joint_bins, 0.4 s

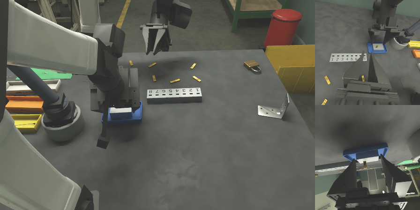R joints 70 -8 138 16 82 -11, 151 0 31, 6 57 -82, -99 11 0, 69. L joints 6 9 123 70 31 64, 257 110 138, -28 -83 -47, -94 33 -2, 18. Camera 205 -455 458, 8 73 -68, 99 -15 -5

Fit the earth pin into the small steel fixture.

128 114 95 171 128 128 254 128 128 128 128 128 128 60
